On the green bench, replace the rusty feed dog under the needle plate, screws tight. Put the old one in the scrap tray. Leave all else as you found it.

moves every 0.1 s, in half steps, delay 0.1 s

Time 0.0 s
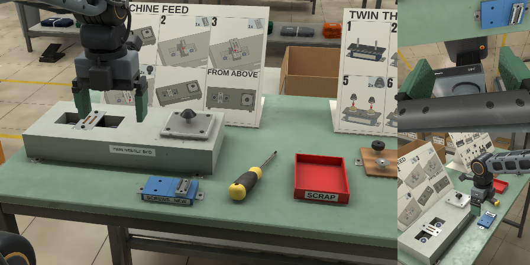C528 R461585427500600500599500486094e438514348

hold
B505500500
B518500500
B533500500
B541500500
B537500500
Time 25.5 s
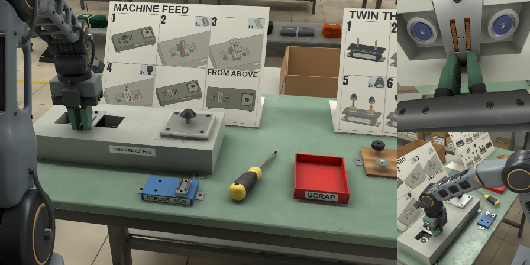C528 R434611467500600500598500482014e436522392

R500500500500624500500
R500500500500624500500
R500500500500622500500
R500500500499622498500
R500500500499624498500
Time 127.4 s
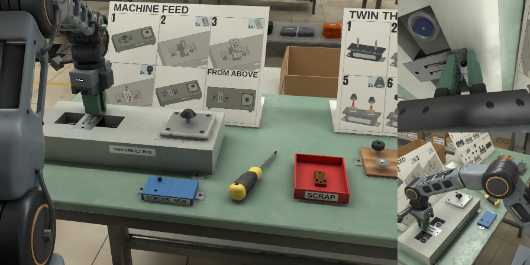C528 R438611486500600500518500598014e437532406

R500500500500386500486
R500500500500428500500
hold
hold
hold
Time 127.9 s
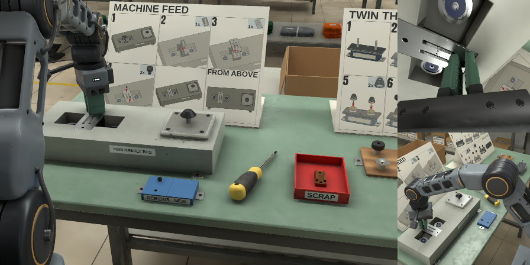C528 R438611485500600500455500589008e437532406

hold
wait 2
R500500500500550500500
R500500500500600500500
R500500500500622500500
R500500500500624500500
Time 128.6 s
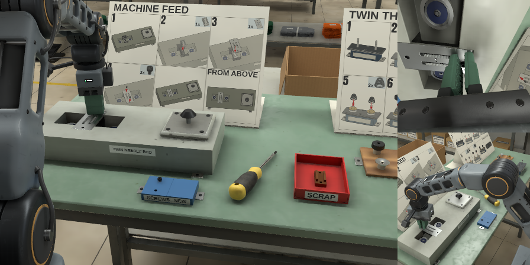C528 R438611485500600500499500600008e437532406

R500500500500622500500
R500500500499622498500
R500500500499622498500
R500500500500622500500
R500500500500622500500
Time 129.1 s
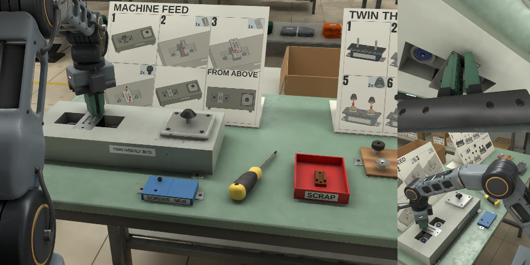C528 R438611486500600500589500545008e437532406

R500500500500624500500
R500500500500624500500
R500500500500624500500
R500500500500624500500
R500500500499624498500
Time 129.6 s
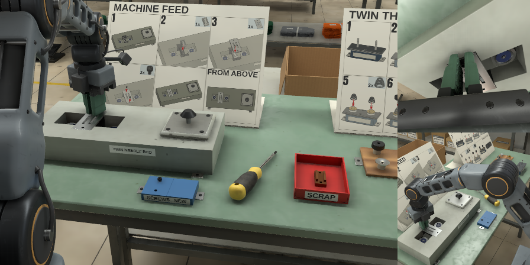C528 R438611486500600500580500440008e437532406

R499500498499622498500
R500500500500622500500
R498500501500622500500
R498500501500622500500
R498500501499624498500
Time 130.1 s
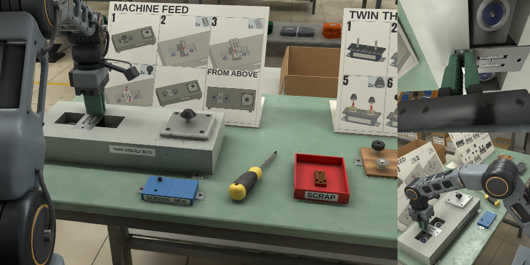C528 R438611485500600500482500402008e437532406

R498500501500614497510
R498500501502570499506
R498500501501518502500
R498500501501454502500
R500500500500404500500
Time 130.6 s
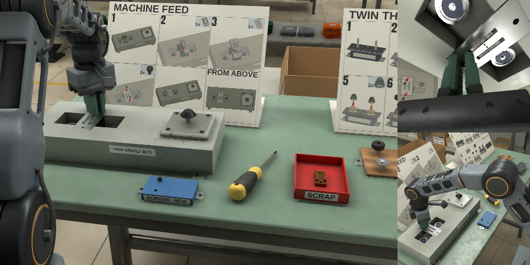C528 R438611486500600500430500429013e437532406

R500498500500380500500
R500498500500376500500
R500500500500378500500
R500500500500378500500
R500500500498378501500
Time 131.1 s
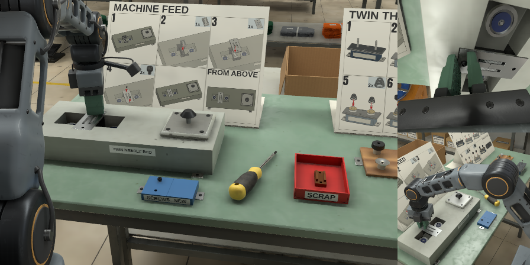C528 R438611486500600500528500404014e437532406

R500500500498376501500
R502500499500376500500
R502500499501376502500
R500500500501378502500
R500500500500378500500
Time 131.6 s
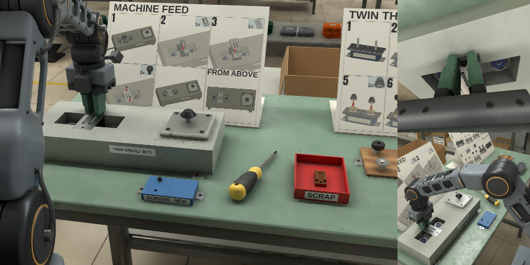C528 R438611485500600500599500483014e437532406

R500500500500378500500
R500500500500378500500
R500500500500378500500
R500500500500376500500
R500498500500376500500
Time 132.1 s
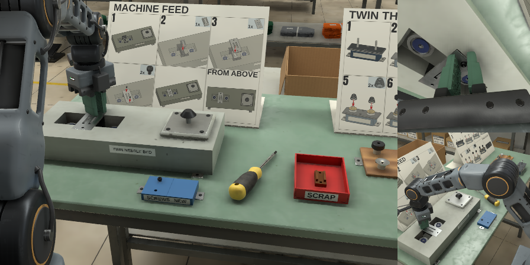C528 R438611486500600501559500581014e437532406

R500500500500376500500
R500500500500376500500
R500500500500386500486
R500500500500428500500
R500500500500482500500
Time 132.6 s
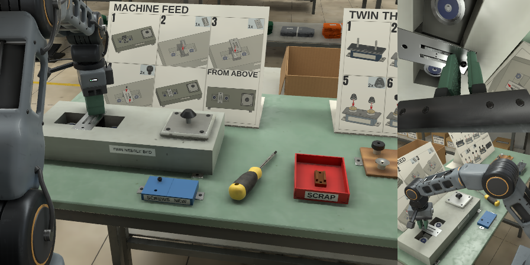C528 R438611486500600500459500591014e437532406

R500500500500548500500
R500500500500596500500
R500500500500620500500
R500500500500622500500
R500500500500622500500
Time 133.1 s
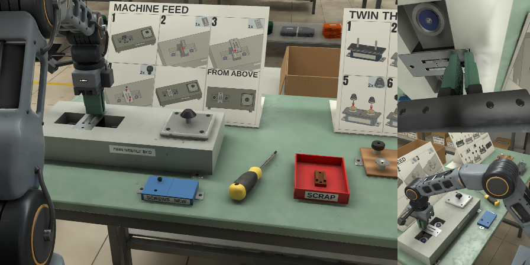C528 R438611486500600500521500598007e437532406

R500500500500624500500
R500500500499624498500
R500500500499624498500
R500500500500622500500
R500500500500624500500
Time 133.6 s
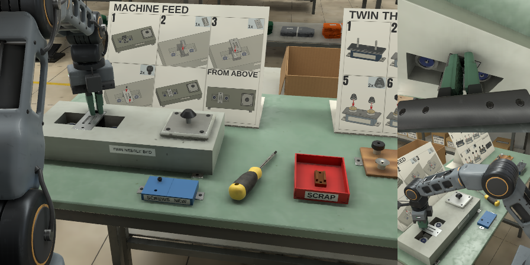C528 R438611486501600500597499525007e437532406

R500500500500624500500
R499500498500624500500
R499500498500624500500
R499500498500622500500
R499500498500624500500
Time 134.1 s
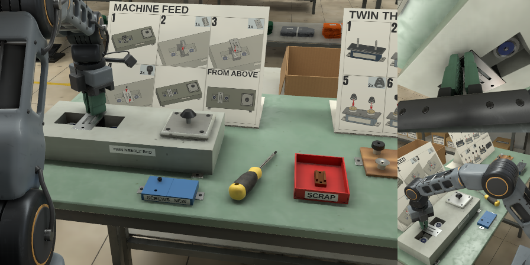C528 R438611486500600500565500424007e437532406

R499500498500622500500
R500500500500622500500
R498500501499624498500
R498500501499624498500
R498500501502614499510
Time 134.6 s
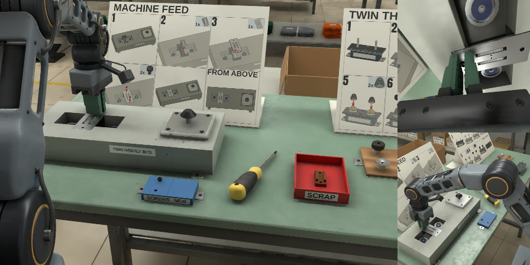C528 R438611485500600499461499408007e437532406

R498500501502572499506
hold
hold
hold
hold
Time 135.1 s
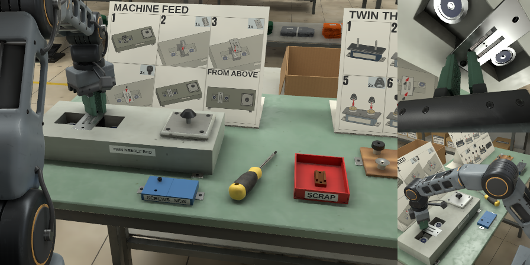C528 R438611486500600500426500433013e437532406

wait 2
R500500500501450502500
R500500500500402503500
R502500499500378500500
R500500500500376500500
R500498500500376500500
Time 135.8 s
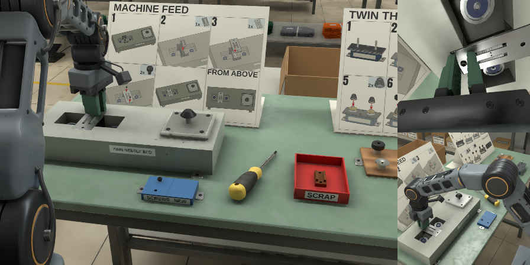C528 R438611486500600500473500404013e437532406

R500500500500378500500
R500500500500378500500
R500500500498378501500
R500500500498378501500
R500500500500376500500
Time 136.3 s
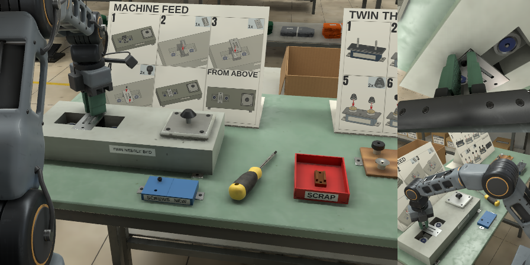C528 R438611486500600500575500434013e437532406

R500500500501376502500
R500500500500378500500
R502500499500378500500
R500500500500376500500
R500498500500378500500
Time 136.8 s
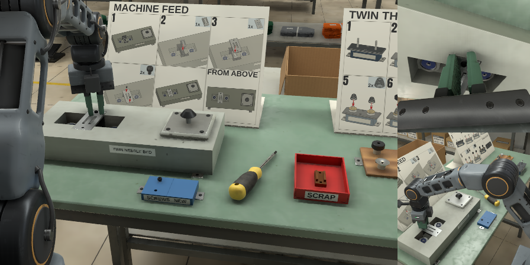C528 R438611486500600500593500538013e437532406

R500500500500378500500
R500500500500376500500
R500500500498378501500
R500500500498378501500
R500500500500384500487
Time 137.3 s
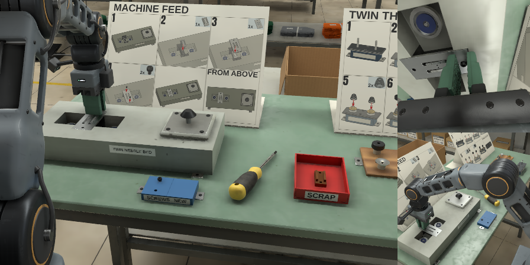C528 R438611486500600500508500600013e437532406

R500500500501428502500
R500500500500484500500
R500500500500548500500
R501500502502596499500
R501500502500620500500
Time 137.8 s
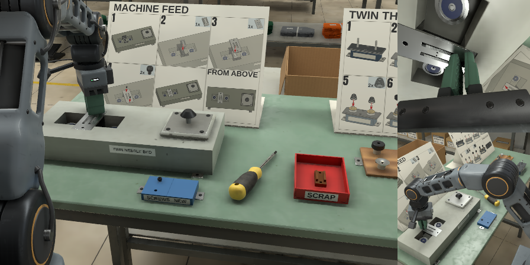C528 R438611485500600500468500595008e437532406

R500500500500622500500
R500500500500622500500
R500500500499624498500
R500500500499622498500
R500500500500622500500
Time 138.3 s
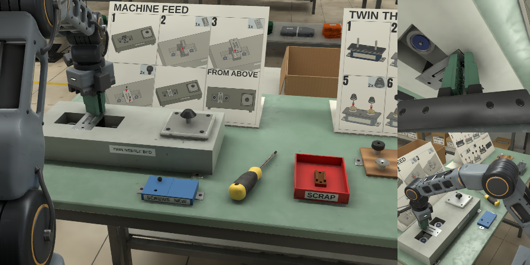C528 R438611486500600500570500572007e437532406

R500500500500622500500
R500500500500624500500
R499500498500624500500
R499500498500622500500
R499500498500624500500
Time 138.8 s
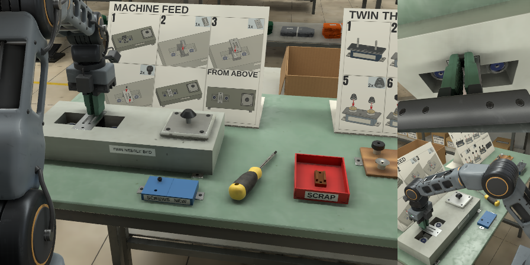C528 R438611486500600500595500470007e437532406

R499500498500622500500
R499500498500622500500
R499500498500624500500
R497500500500622500500
R497500500500624500500
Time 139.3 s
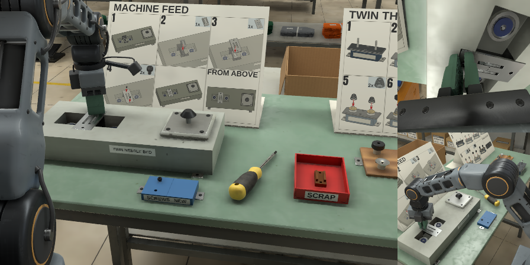C528 R438611486500600500515500401007e437532406

R498500501500622500500
R498500501500616500510
R498500501500572500506
R498500501500518500500
R498500501500452500500
